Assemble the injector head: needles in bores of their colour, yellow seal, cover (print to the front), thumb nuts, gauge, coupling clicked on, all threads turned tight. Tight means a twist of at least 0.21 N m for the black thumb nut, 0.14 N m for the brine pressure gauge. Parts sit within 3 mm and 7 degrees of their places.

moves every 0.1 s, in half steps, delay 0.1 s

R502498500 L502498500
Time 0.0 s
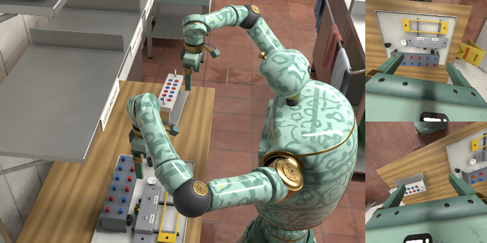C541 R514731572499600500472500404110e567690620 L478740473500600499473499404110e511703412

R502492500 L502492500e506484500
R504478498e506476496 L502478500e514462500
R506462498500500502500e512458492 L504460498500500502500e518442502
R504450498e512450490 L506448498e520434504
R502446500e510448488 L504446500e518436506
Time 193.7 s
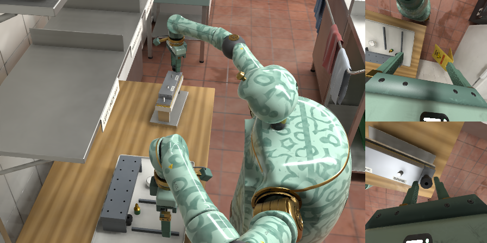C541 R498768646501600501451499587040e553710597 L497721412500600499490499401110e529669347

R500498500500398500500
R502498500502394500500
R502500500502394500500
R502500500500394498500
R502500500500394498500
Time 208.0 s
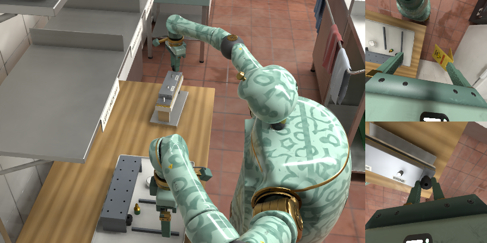C541 R498768646501600501457499590027e552710597 L497721412500600499490499401110e529669347

R504500500500516500500
R504500500500532502500
R504500500500524502500
R504500500500508500500
hold
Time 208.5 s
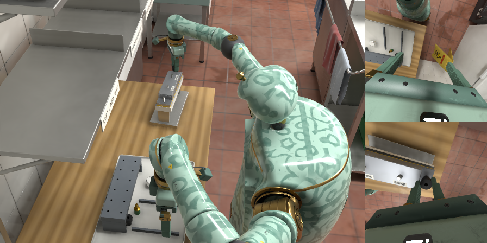C541 R498768646501600501472499596027e552710597 L497721412500600499490499401110e529669347

hold
R504500500500500500513
hold
hold
hold
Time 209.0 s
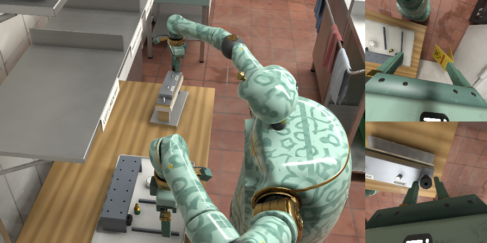C541 R498768646501600501473499596040e553710597 L497721412500600499490499401110e529669347

R500498500500496500500
R500498500500476500500
R500498498500452500500e502494498
R502500500502426500500
R500498500502408500500
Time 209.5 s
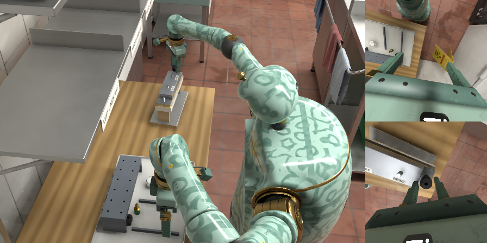C541 R498768646501600501449499586040e553709597 L497721412500600499490499401110e529669347

R502500500500402498500
R500500500500400500500
R500498500500398500500
R502498500502402500500
R500498500502418500500
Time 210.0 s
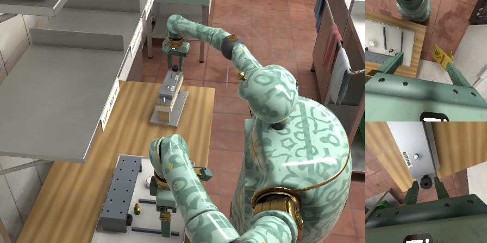C541 R498768646501600501402501519040e552711597 L497721412500600499490499401110e529669347

R500500498500440500500
R500500498500468500500
R502498500500490500500
hold
R500500500500500500476
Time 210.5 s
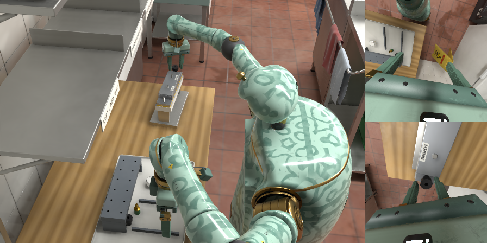C541 R498768646501600501404501472040e553711598 L497721412500600499490499401110e529669347

R500500500
hold
hold
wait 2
R502498500500518500500
R502498500500532500500
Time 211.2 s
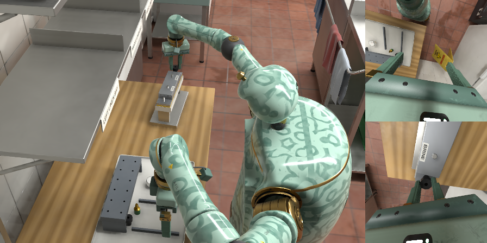C541 R498768646501600501404501472027e553711597 L497721412500600499490499401110e529669347

R502498500500524500500
hold
hold
R502498500500518500500e500492500
R502498500500534500500
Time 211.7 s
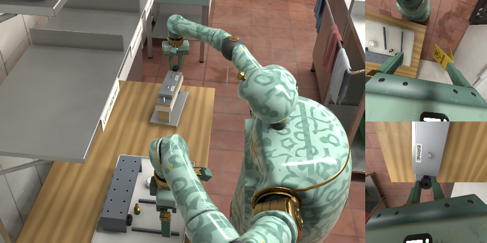C541 R498768646501600501401501489027e553711598 L497721412500600499490499401110e529669347

R502498500500524500500
R502498500500508500500
hold
hold
R502498500500518500500
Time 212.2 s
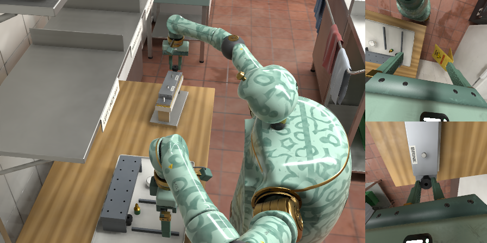C541 R498768646501600501400501504027e553710598 L497721412500600499490499401110e529669347

R502498500500532500500
R502498500500524500500
hold
hold
R502498500500518500500
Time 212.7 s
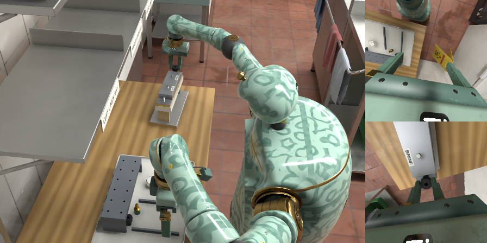C541 R498768646501600502402500520027e553710598 L497721412500600499490499401110e529669347

R502498500498532500500
R502498500498524500500
hold
R502498500500502500500
hold
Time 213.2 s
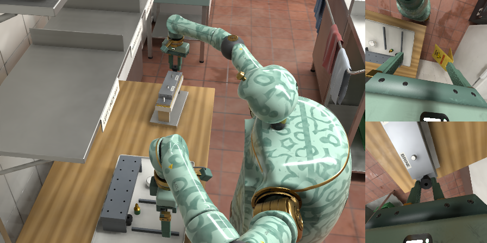C541 R498768646501600501406500535027e552710597 L497721412500600499490499401110e529669347

hold
R502498500500518500500
R502500500500532500500
R502498500500524500500
hold
hold
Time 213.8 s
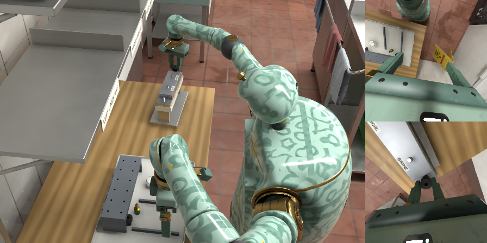C541 R498768646501600501413500550027e553710597 L497721412500600499490499401110e529669347

R502498500500518500500
R502500500500532500500
R502500500500524500500
hold
hold
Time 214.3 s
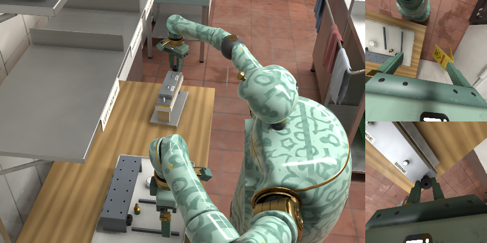C541 R498768646501600501422500563027e552710597 L497721412500600499490499401110e529669347

R502500500500518500500
R502500500500532500500
R502500500500524500500
hold
hold
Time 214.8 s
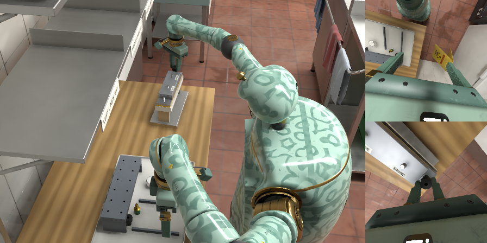C541 R498768646501600502432500574027e552710597 L497721412500600499490499401110e529669347

R502500500500520500500
R502500500500534500500
R502500500500524500500
hold
hold
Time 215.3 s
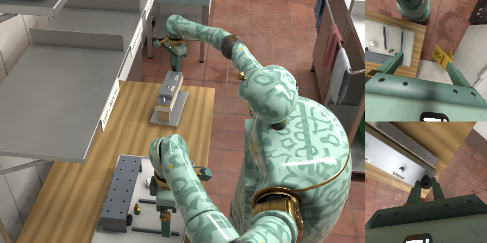C541 R498768646501600502445499583027e552710597 L497721412500600499490499401110e529669347

R502500500500514500500
R502500500500522500500
R502500500500518502500
hold
hold
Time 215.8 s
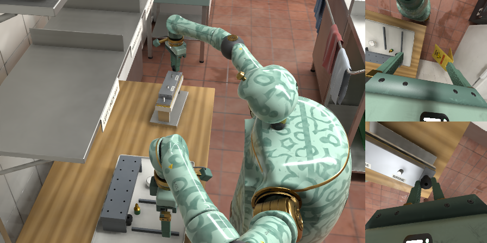C541 R498768646501600501453499588027e553710597 L497721412500600499490499401110e529669347

R502500500500502500513
hold
hold
hold
R500498498500496500500
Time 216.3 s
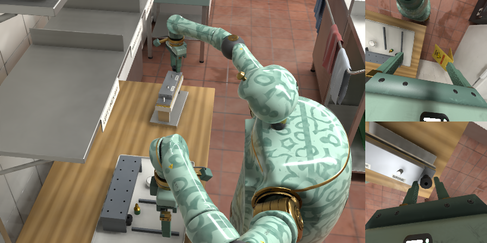C541 R498768646501600501454499589040e553710597 L497721412500600499490499401110e529669347

R500498498500476500500
R500498500500452500500e500494498
R500498500500426500500
R500498500500408500500
R502500500502400500500
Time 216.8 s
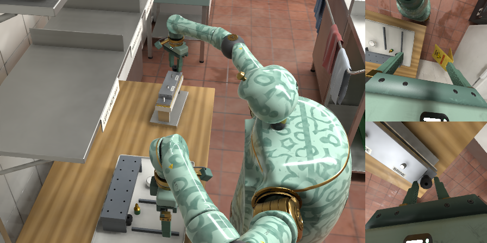C541 R498768646501600501427500568040e552710597 L497721412500600499490499401110e529669347

R502500500502402500500
R502498500500418500500
R500494500500438500500
R500470500500466500500
R498448494500488500500
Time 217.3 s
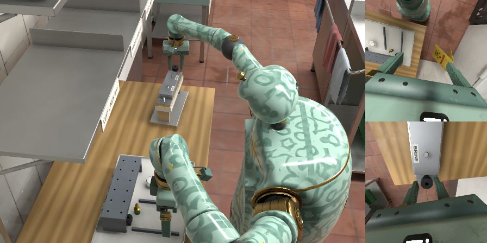C541 R498768646501600501400501494040e553711598 L497721412500600499490499401110e529669347

R494446472500492500500
R491458446500486498500
R487478418500478498500
R481494398500472498500e538496510
R481500390498470498500
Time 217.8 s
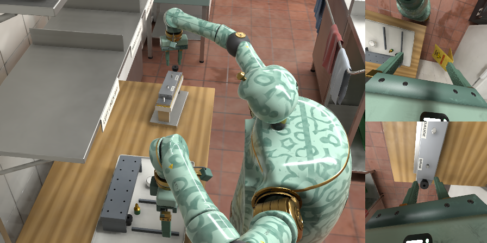C541 R495757632501600502403501476040e561708599 L497721412500600499490499401110e529669347

R479502388496468498500
R479504388498468498500
R481502388498470500500
R481502388498470500500
R481502390498470500500
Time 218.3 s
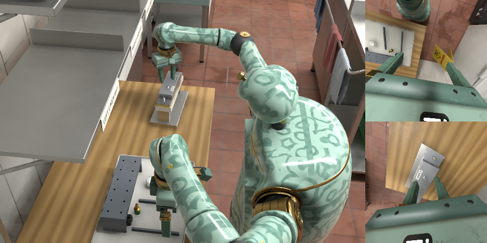C541 R489757602501600502414502449040e560708599 L497721412500600499490499401110e529669347

R481504388498470502500
R483508388500470504500
R489512388504470510500e476494494
R495516390504472516500e486496496
R499520390506474522500
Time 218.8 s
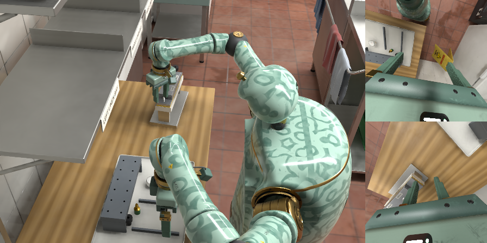C541 R484759576496600504430500428040e555707598 L497721412500600499490499401110e529669347

R501522390506474524500
R501522390506474524500
R501522390508476524500
R501522390508474524500
R501520390508474524500
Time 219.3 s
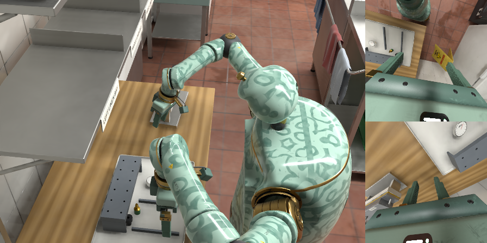C541 R483764546473596508451493413040e547707595 L497721412500600499490499401110e529669347

R501520392508474526500
R501520392506474526500
R501520392506474524500
R499520390508474524500e411514423
R499518390510474524500
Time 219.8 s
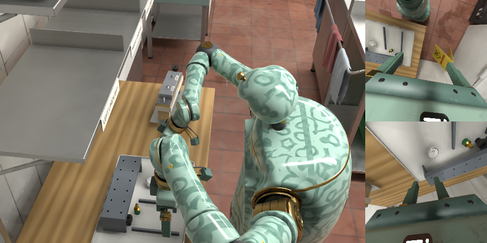C541 R482770516450586505475492403040e526711583 L497721412500600499490499401110e529669347

R501518390508474524500
R501518390508474524500
R501520392508474524500
R497524394508476522500
R493528398506480518500
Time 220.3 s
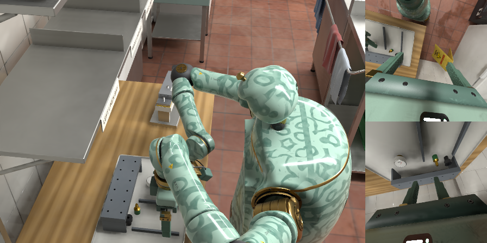C541 R482775485431572497501497400040e505718556 L497721412500600499490499401110e529669347

R489530420504488512500e481528422
R487530448
R490518476
R498506496
R500500502
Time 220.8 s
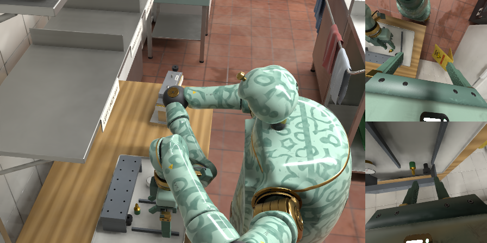C541 R479782466425566493511501401040e500725537 L497721412500600499490499401110e529669347

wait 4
R502500502
hold
hold
hold
R486508498500498494500
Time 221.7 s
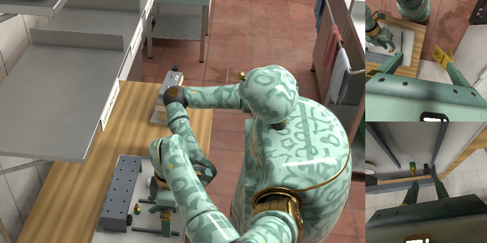C541 R480782466425566493511501401040e500725537 L497721412500600499490499401110e529669347

R470518496500498484500
R456526494502498476500
R450530491502496474500
R456524494500496478500
R468516496500498482500e498492498
